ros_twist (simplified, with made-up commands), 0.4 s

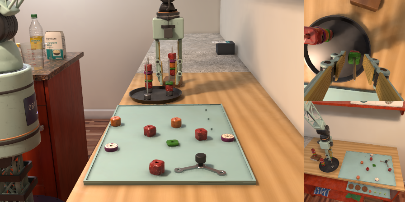R 720 5 959, 0 0 -100, 100 1 0, 49. Base. Camera 744 -1412 1308, -7 95 -30, 100 6 -3

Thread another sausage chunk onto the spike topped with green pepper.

twist: {linear: {x: 0.002, y: -0.002, z: 0.096}, angular: {x: 0.00, y: 0.00, z: -0.13}}
gripper: {position: 0.049}
cmd_vel: {linear: {x: 0.000, y: 0.000}, angular: {z: 0.000}}
